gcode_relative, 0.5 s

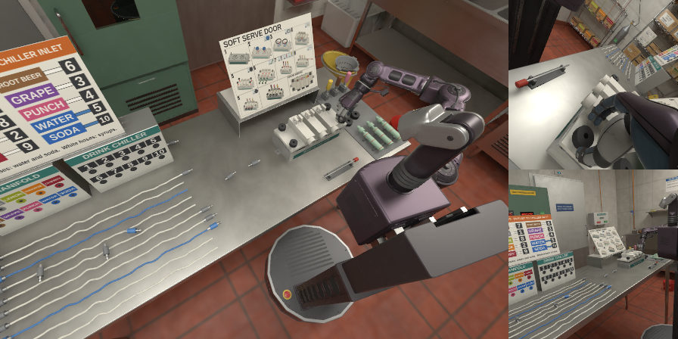R 473 -173 942, 0 0 -100, -32 95 0, 41, tips 12 13 104, 20 66 105, 5 66 105, -9 34 55, -18 33 50. Base. Camera -108 435 1703, 48 -18 -86, -29 -96 4

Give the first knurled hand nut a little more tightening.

G91 G1 X0.9 Y0.4 Z-14.1 A0.0 B0.0 C0.2 S40.4
